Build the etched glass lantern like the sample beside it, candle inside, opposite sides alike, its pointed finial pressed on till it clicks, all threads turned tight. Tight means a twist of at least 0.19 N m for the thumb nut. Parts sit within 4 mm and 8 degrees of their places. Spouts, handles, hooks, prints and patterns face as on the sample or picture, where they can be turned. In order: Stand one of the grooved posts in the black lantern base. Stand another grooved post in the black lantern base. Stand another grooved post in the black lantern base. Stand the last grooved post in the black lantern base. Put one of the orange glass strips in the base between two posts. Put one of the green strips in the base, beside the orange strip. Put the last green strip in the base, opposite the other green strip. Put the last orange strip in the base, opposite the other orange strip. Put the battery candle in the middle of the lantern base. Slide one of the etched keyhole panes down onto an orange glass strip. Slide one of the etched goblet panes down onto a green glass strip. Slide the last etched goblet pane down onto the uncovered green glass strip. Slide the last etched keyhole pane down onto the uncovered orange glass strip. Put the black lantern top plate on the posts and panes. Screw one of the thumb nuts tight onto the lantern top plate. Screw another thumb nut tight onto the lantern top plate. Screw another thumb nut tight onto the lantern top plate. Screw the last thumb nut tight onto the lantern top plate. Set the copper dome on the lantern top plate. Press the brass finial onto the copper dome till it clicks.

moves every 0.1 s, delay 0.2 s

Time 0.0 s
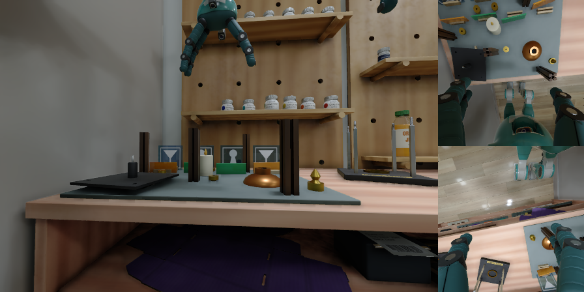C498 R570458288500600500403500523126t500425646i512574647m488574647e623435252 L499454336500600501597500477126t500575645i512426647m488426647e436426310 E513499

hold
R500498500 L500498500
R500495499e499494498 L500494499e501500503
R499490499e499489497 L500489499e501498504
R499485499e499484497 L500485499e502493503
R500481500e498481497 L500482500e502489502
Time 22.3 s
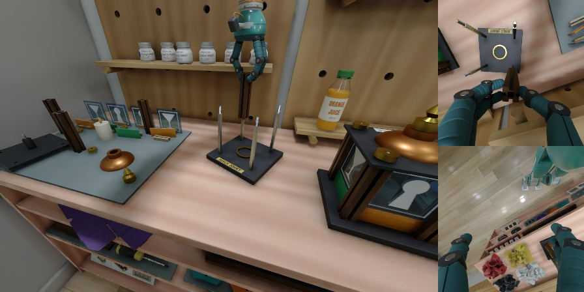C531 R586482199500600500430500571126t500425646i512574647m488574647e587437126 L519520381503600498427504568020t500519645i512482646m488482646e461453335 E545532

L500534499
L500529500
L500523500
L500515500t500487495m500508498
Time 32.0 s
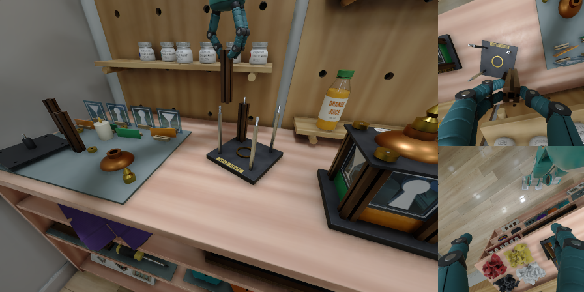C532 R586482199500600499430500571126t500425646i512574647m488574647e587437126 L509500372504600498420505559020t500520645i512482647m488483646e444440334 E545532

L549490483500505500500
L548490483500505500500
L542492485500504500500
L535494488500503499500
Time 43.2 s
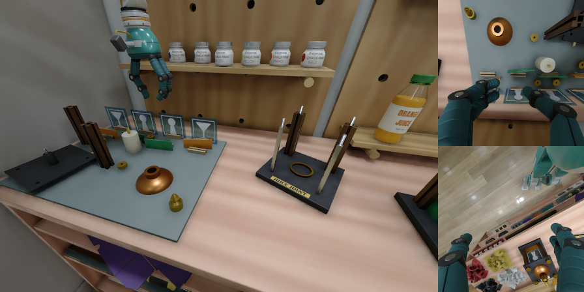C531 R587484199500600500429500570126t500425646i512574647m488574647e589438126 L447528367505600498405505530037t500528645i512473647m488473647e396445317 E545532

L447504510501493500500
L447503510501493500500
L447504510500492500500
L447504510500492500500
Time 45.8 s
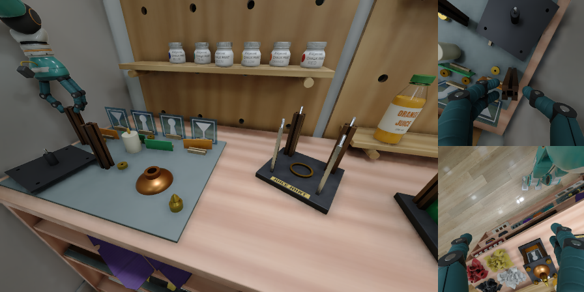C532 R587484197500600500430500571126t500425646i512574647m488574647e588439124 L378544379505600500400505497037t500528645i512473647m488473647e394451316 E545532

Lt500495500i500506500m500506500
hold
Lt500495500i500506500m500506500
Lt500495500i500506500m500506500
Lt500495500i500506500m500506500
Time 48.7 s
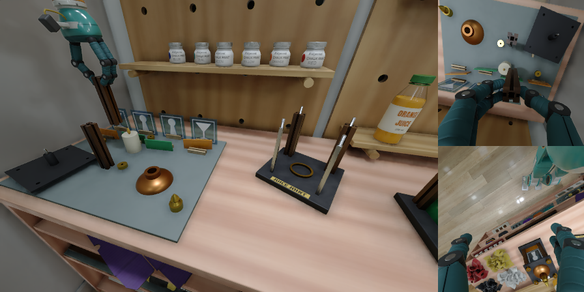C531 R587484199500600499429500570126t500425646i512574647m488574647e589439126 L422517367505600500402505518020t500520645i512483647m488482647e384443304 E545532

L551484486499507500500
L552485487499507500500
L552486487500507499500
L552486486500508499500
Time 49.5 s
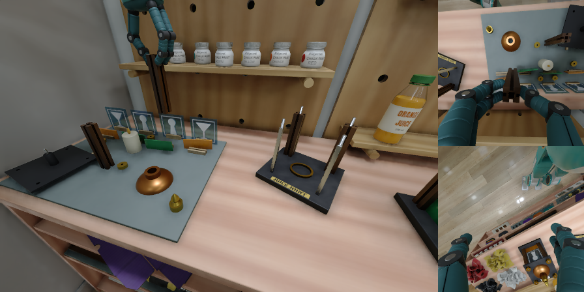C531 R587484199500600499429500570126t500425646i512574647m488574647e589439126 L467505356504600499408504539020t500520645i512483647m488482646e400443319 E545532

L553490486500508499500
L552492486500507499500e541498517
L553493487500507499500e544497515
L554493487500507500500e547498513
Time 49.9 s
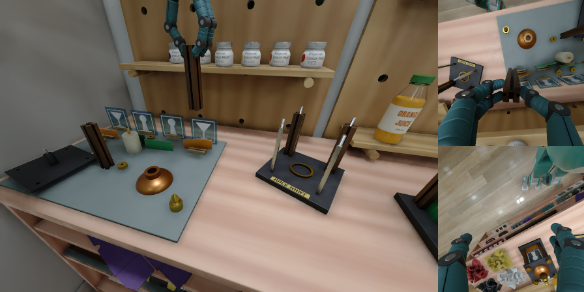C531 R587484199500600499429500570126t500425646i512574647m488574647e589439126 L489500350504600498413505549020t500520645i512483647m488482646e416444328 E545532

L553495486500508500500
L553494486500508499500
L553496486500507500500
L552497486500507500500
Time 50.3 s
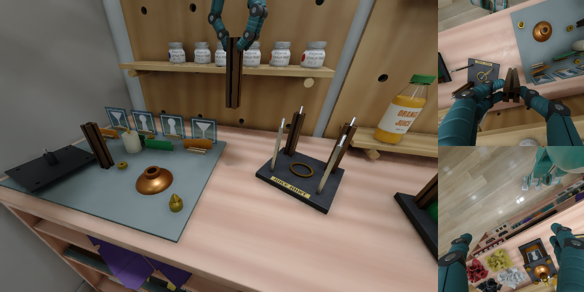C532 R587484197500600500430500571126t500425646i512574647m488574647e588439124 L515498343504600498420505559020t500520645i512483647m488482646e439443332 E545532

L548498487500507499500
L539499489500506499500
L525503493
L512507497501502500500
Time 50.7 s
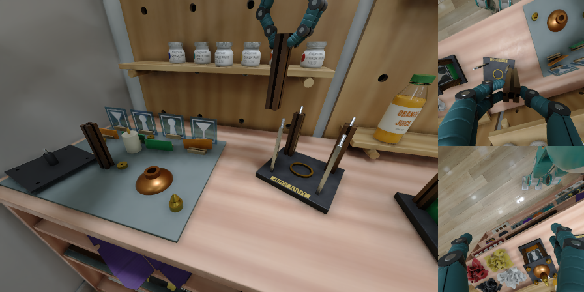C532 R587484197500600499430500571126t500425646i512574647m488574647e588439124 L535497338504600497426505567020t500520645i512483647m488482646e459444332 E545532

L503506500
hold
hold
hold
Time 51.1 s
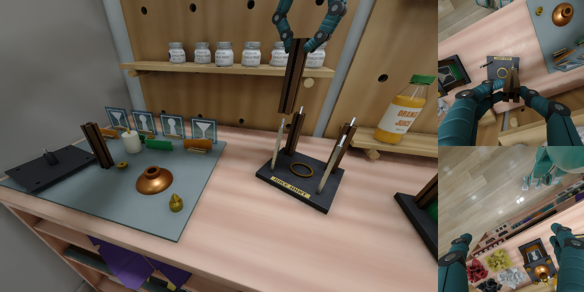C532 R587484197500600500430500571126t500425646i512574647m488574647e588439124 L538499337504600498427504568020t500520645i512483647m488482646e462445331 E545532

hold
L500503499
L500506497500499501500
L500507497
L500507499
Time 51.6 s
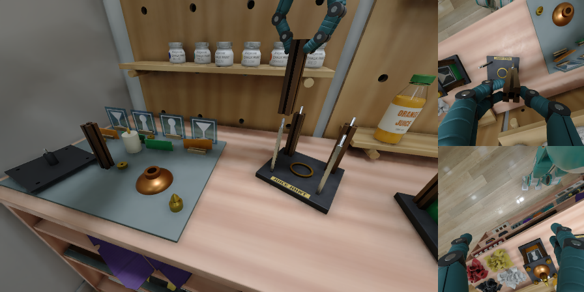C531 R587484199500600500429500570126t500425646i512574647m488574647e589439126 L536499338504600498426504567020t500520645i512483647m488482646e460445332 E545532

L500509500
L500510500
L500511500
L500512500
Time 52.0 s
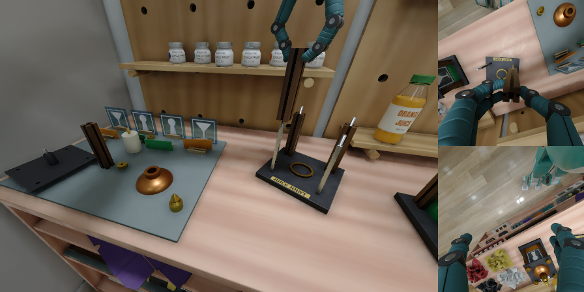C531 R587484199500600500429500570126t500425646i512574647m488574647e589439126 L536503337503600498426504567020t500520645i512483647m488482646e460447332 E545532

L500512500
L500510500
L500508500
L500506500
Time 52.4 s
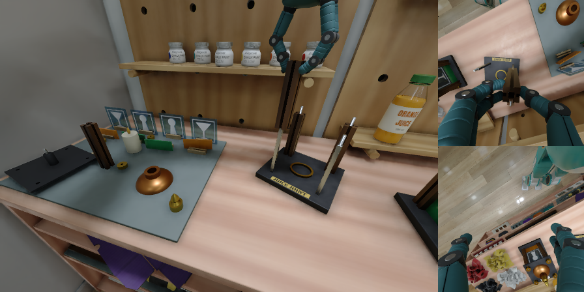C531 R587484199500600500429500570126t500425646i512574647m488574647e589438126 L536508338503600498426504567020t500520645i512483647m488482646e460449333 E545532

L500504500
hold
L500500500
hold
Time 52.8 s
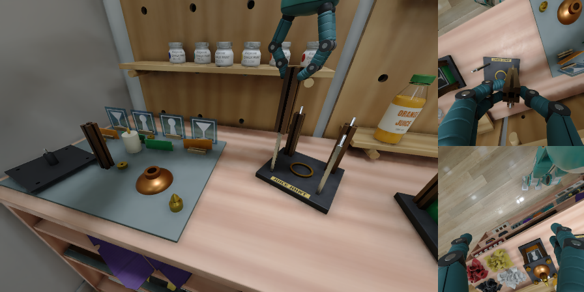C532 R587484197500600500430500571126t500425646i512574647m488574647e588439124 L538510336503600498427504568020t500520645i512483647m488482646e462450333 E545532

hold
L500505500
L500513500
L500523500e501506501
L500529500
L500533500
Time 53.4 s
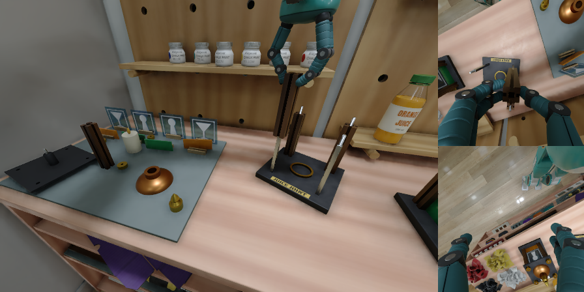C531 R587484199500600500429500570126t500425646i512574647m488574647e589439126 L536515338503600498426504567020t500520645i512483647m488482646e460452333 E545532

L500535500
L500534500
L500533500
L500528500501500500500
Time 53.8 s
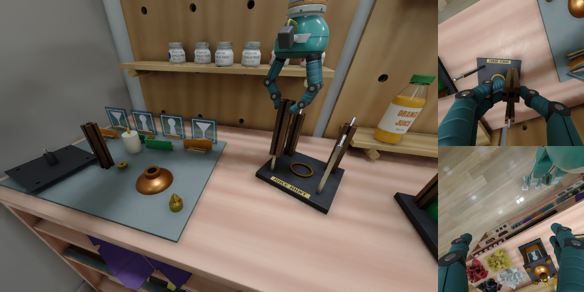C531 R587484199500600500429500570126t500425646i512574647m488574647e589438126 L536530338503600498426504567020t500520645i512483647m488482646e461458334 E545532

L500523500
L500516500
L500510500
L500504500
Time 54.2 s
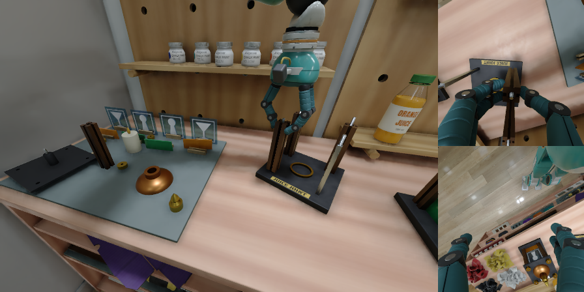C532 R587484197500600500430500571126t500425646i512574647m488574647e588439124 L538540336502600498427503568020t500520645i512483647m488482646e465464334 E545532

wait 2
Lt500490496i500508498m500507498
Lt500496499i500503499m500502499
Lt500501500i500499500m500499500
Lt500502500i500498500m500498500
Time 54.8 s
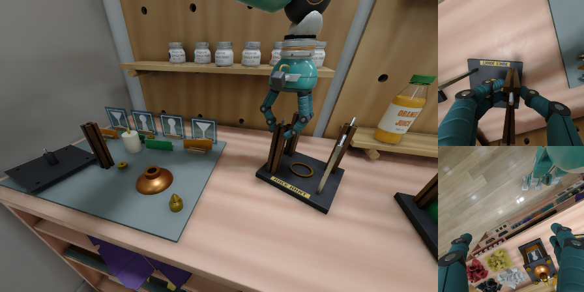C531 R587484199500600500429500570126t500425646i512574647m488574647e589438126 L536541338503600499426503567021t500520645i512482647m488482647e463464334 E545532

Lt500503500i500497500m500497500
Lt500504500i500496500m500496500
Lt500506500i500493500m500493500
Lt500504500
hold
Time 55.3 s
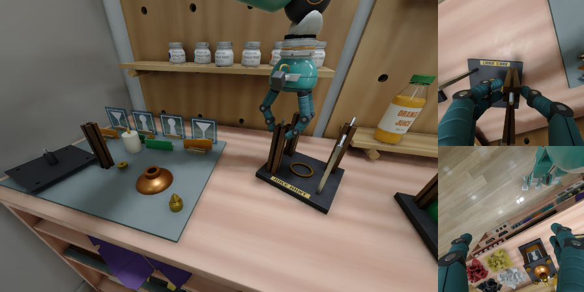C531 R587484199500600500429500570126t500425646i512574647m488574647e589438126 L536541338503600499426503567031t500525646i512477647m488477647e463464334 E545532

hold
hold
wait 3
L500493500
L499485500500501500500
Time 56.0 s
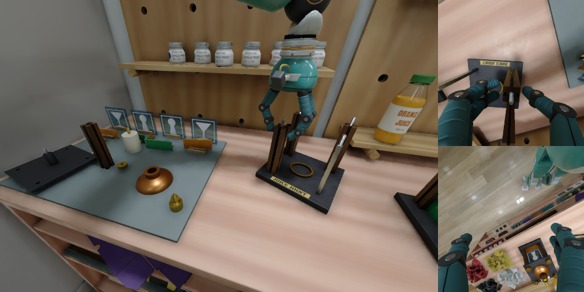C531 R587484199500600500429500570126t500425646i512574647m488574647e589438126 L536541338503600499426503567037t500527646i512473647m488473647e463464334 E545532

L494472501500502500500
L486464501500503500500
L471468502500507500500
L456480503499512500500
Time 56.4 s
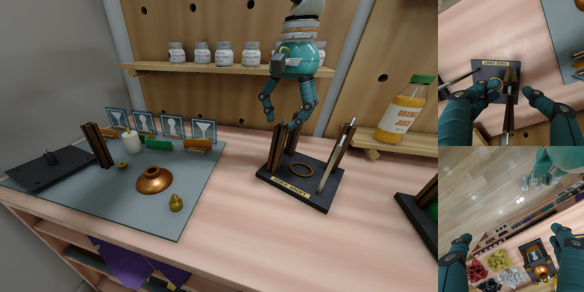C532 R587484197500600500430500571126t500425646i512574647m488574647e588439124 L536530337503600499428503570037t500527646i512473647m488473647e461458334 E545532

L447493504499514500500
L445501505499515500500
L445504504499515501500
L446504504499514501500
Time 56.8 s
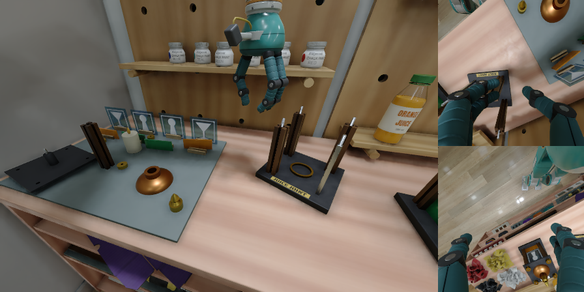C531 R587484199500600500429500570126t500425646i512574647m488574647e589439126 L512526339503600498442503582037t500527646i512473647m488473647e438454335 E545532

L445505504500514500500
L445505504500515500500
L445505504499515500500
L445505504499515500500
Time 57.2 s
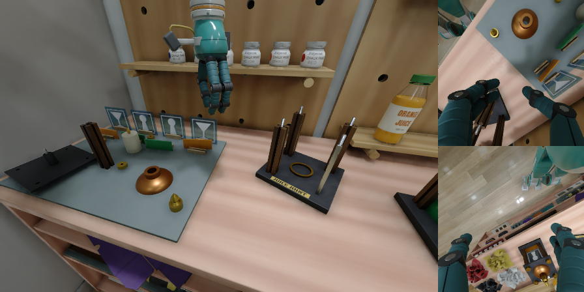C532 R587484197500600500430500571126t500425646i512574647m488574647e588439124 L491528340502600497462503593037t500527646i512473647m488473647e418452330 E545532

L445504504500514500500
L445504504500514500500
L445505504500515500500
L445505504500515500500
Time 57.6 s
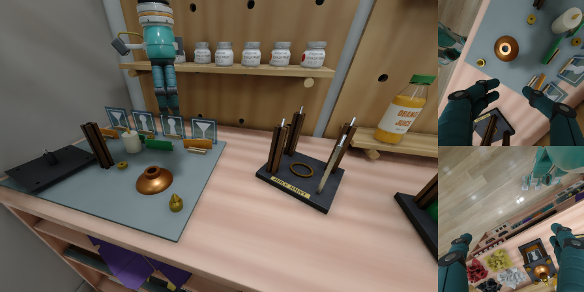C532 R587484197500600500430500571126t500425646i512574647m488574647e588439124 L467530342501600496483504598037t500527646i512473647m488473647e400447320 E545532

L445505505499515501500
L445504505499515501500e476490472
L446504505500515500500
L447504504500515499500
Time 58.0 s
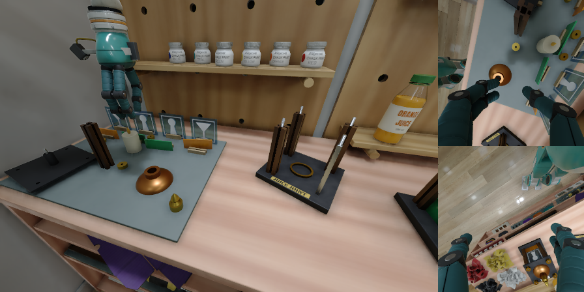C531 R587484199500600500429500570126t500425646i512574647m488574647e589438126 L441532344500600495504505600037t500527646i512473647m488473647e387442307 E545532

L448505503500514500500
L455505504500512501500
L469506503500509501500
L483506501500505500500
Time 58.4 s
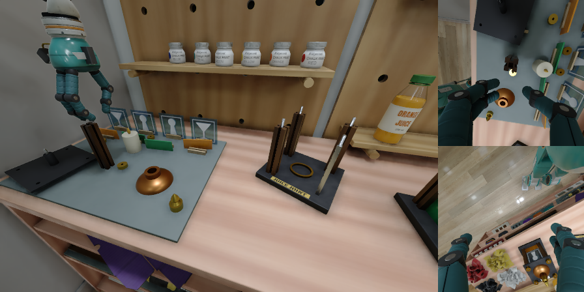C531 R587484199500600500429500570126t500425646i512574647m488574647e589439126 L420534345499600495523505597037t500527646i512473647m488473647e380438297 E545532

L493504501
hold
hold
hold
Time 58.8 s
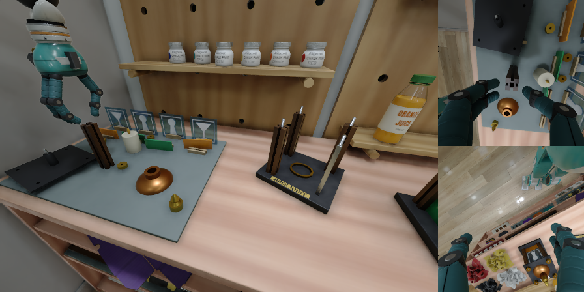C532 R587484197500600500430500571126t500425646i512574647m488574647e588439124 L417536345499600495529505596037t500527646i512473647m488473647e381438296 E545532

hold
hold
L501500500
hold
L501500500
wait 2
L500505500500501500500
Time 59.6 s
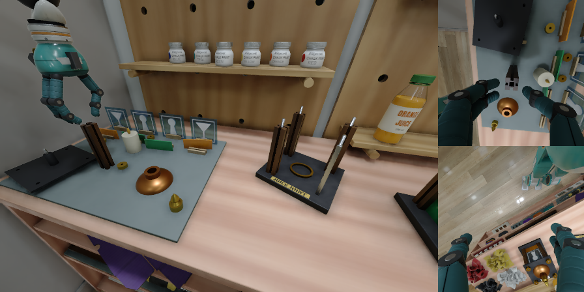C531 R587484199500600500429500570126t500425646i512574647m488574647e589439126 L415536345499600495528505596037t500527646i512473647m488473647e380438296 E545532

L499510500
L499514500501501500500
L499516500
L500515500
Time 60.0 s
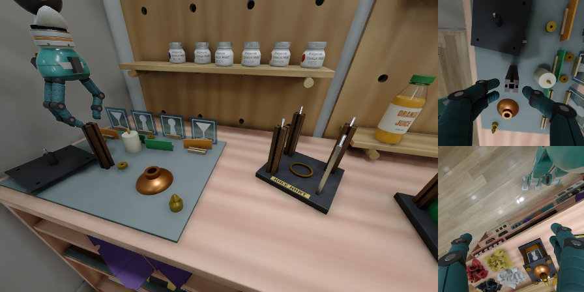C531 R587484199500600500429500570126t500425646i512574647m488574647e589439126 L415539345499600496529504596037t500527646i512473647m488473647e381439297 E545532

L500511501
L500506500
hold
hold
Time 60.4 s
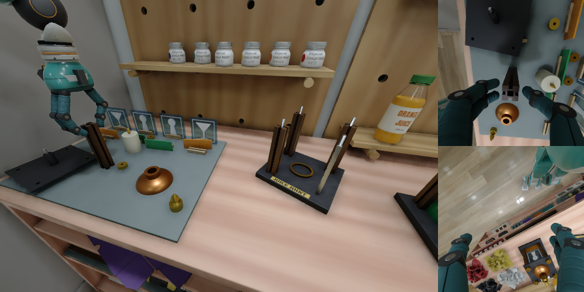C532 R587484197500600500430500571126t500425646i512574647m488574647e588439124 L417544346499600496530504595037t500527646i512473647m488473647e384440300 E545532

Lt500496500i500505500m500505500
Lt500495500i500506500
Lt500495500i500506500m500505500
Lt500495500i500506500m500506500
Lt500495500i500506500m500505500
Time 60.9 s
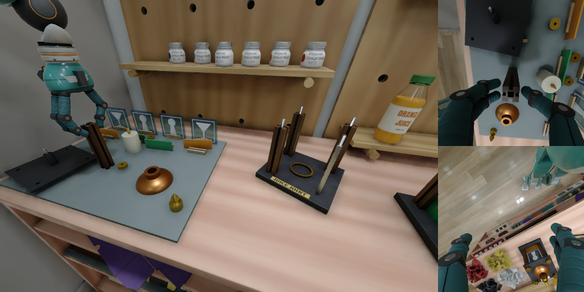C531 R587484199500600500429500570126t500425646i512574647m488574647e589439126 L415544345499600496529504596029t500524646i512477647m488477647e382440300 E545532

Lt500495500i500506500m500506500
Lt500498499i500503499m500502499
Lt500493497i500506497m500505498
Lt500488495i500509496m500509497
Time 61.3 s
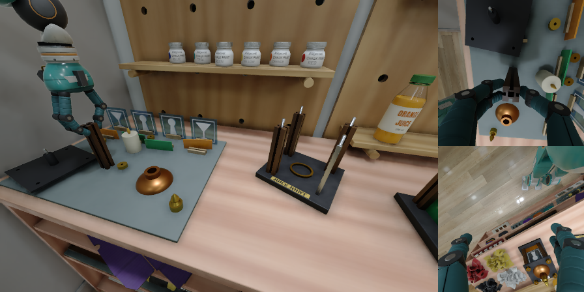C531 R587484199500600500429500570126t500425646i512574647m488574647e589439126 L415544345499600496529504596022t500521646i512482648m488481647e382440300 E545532

Lt500486494i500510496m500510496
Lt500486495m500510497
hold
hold
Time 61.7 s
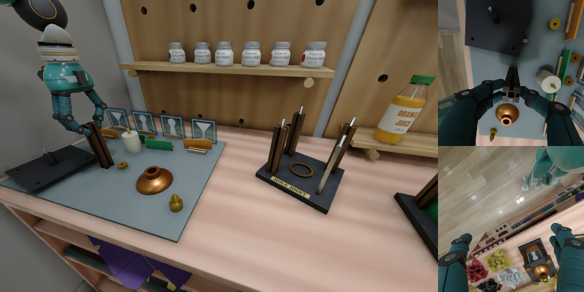C532 R587484197500600500430500571126t500425646i512574647m488574647e588439124 L417545346499600496530504595020t500519645i512482647m488482646e384440300 E545532

L500494500t500487496
L502486500e496500493
L510478498500501500500e495500492
L520475496500502500500
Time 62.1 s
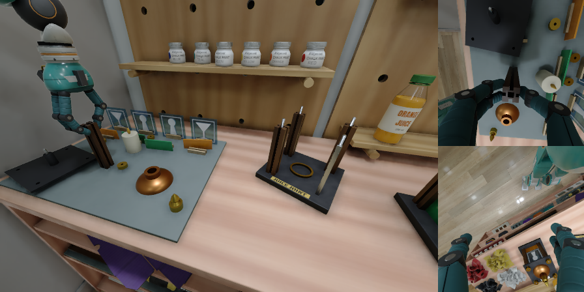C532 R587484197500600500430500571126t500425646i512574647m488574647e588439124 L417543346499600496530504595020t500519645i512482647m488482647e383439299 E545532

L533475494500503500500
L544479491500504500500
L549482490500505500500
L549482490499504500500
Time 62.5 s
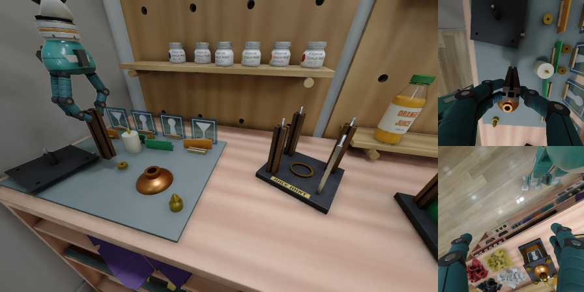C531 R587484199500600500429500570126t500425646i512574647m488574647e589439126 L426532343499600497532504595020t500519645i512482647m488482647e381439298 E545532

L549482490499504500500
L549482490500504500500
L549483490500505500500
L549483490500505500500
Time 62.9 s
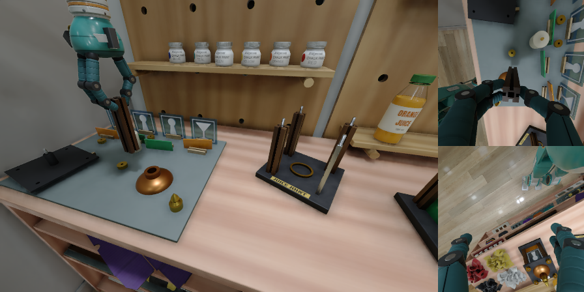C532 R587484197500600499430500571126t500425646i512574647m488574647e588439124 L449525339498600497539504592020t500519645i512482647m488482647e390442308 E545532

L549484490499504500500
L549484490499504500500
L550485490500505499500e538504526
L550485490500505499500
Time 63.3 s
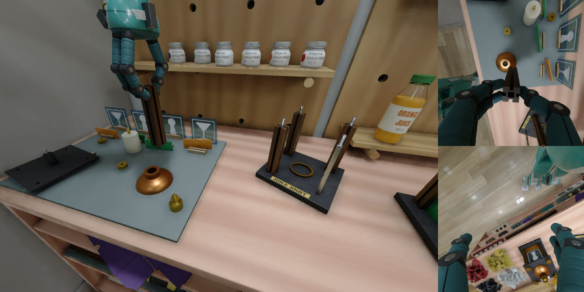C531 R587484199500600499429500570126t500425646i512574647m488574647e589438126 L468517335498600496544504590020t500519645i512482647m488482647e400445320 E545532

L550486490500504500500
L550487490500504500500
L550486490500504500500
L550487490500504500500
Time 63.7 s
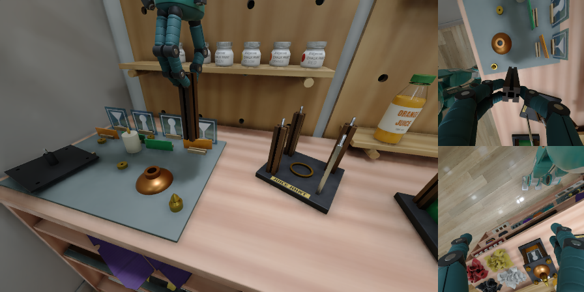C531 R587484199500600499429500570126t500425646i512574647m488574647e589438126 L489511331498600497550504587020t500519645i512482647m488482647e419447330 E545532

L550488490500505499500
L550488489500505499500e550497504
L550488489500505500500e551495500
L551489490501504500500
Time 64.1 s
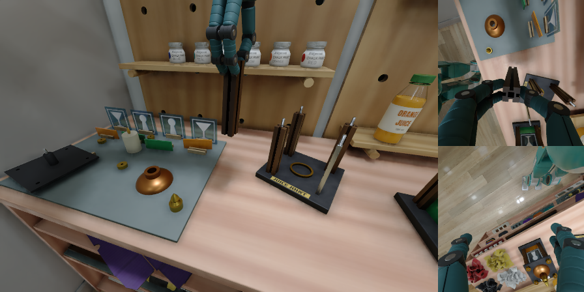C532 R587484197500600499430500571126t500425646i512574647m488574647e588439124 L513505326498600497557504582020t500519645i512482647m488482647e443447334 E545532

L551490490501504499500
L551491490500505499500
L551491490500505500500
L550491490500504500500
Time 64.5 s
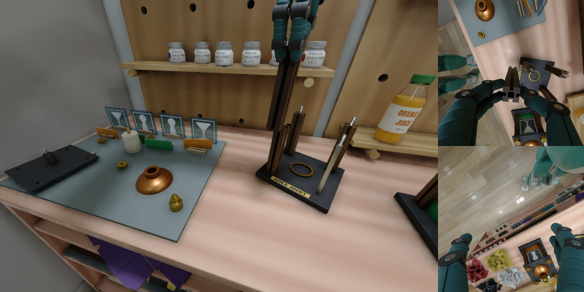C532 R587484197500600499430500571126t500425646i512574647m488574647e588439124 L535501321497600497562504578020t500519645i512482647m488482647e465446331 E545532

L545492490500504499500
L537495492501503499500
L523501495501502499500
L510506498
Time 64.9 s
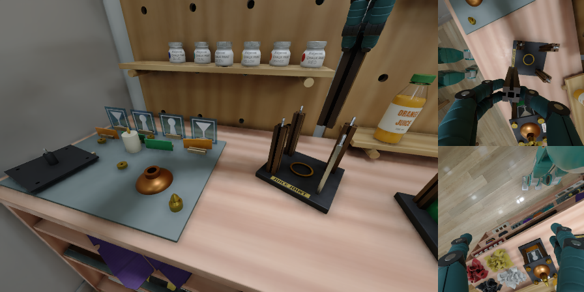C532 R587484197500600499430500571126t500425646i512574647m488574647e588439124 L555497317497600497567504574020t500519645i512482647m488482647e485446323 E545532

L503506501
hold
L500500500
hold
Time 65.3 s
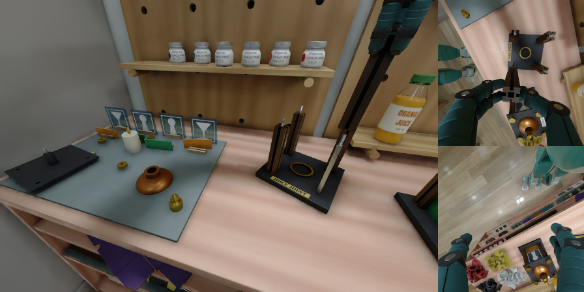C531 R587484199500600500429500570126t500425646i512574647m488574647e589438126 L558498318497600497567504574020t500519645i512482647m488482647e485447323 E545532

hold
hold
hold
L499503500499499499500
L499506500499498498500
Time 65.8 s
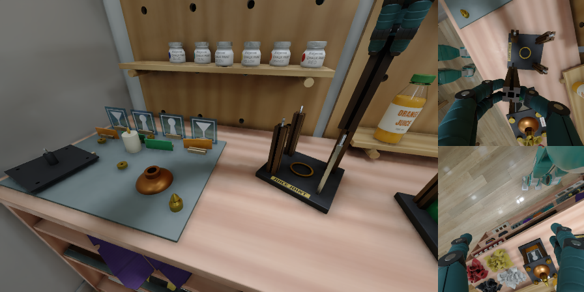C531 R587484199500600500429500570126t500425646i512574647m488574647e589438126 L558498318498600498567503574020t500519645i512482647m488482647e485447323 E545532

L499507500
L499507500
L500509500
L500511500
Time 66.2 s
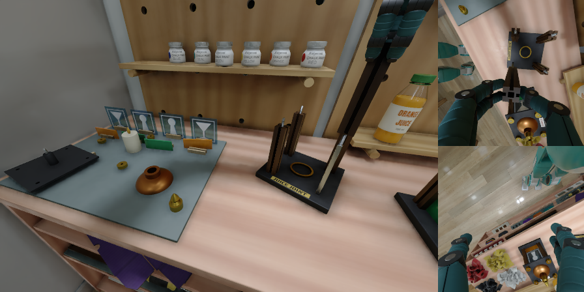C532 R587484197500600500430500571126t500425646i512574647m488574647e588439124 L560501316500600497567503574020t500519645i512482647m488482647e486449323 E545532

L500512500
L500511500
L500510500
L500509499
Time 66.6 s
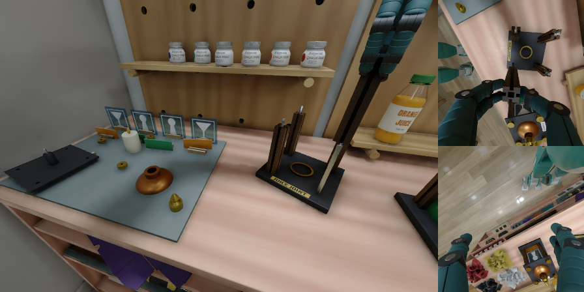C531 R587484199500600500429500570126t500425646i512574647m488574647e589438126 L558506318499600497566503575020t500519645i512482647m488482647e483451324 E545532

L500508499
L500506500
hold
L500501500
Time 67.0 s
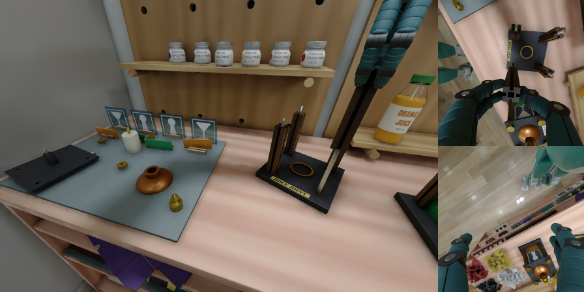C531 R587484199500600500429500570126t500425646i512574647m488574647e589438126 L558509318499600497566503575020t500519645i512482647m488482647e483453325 E545532

hold
hold
L500506500
L500513500
L500523500
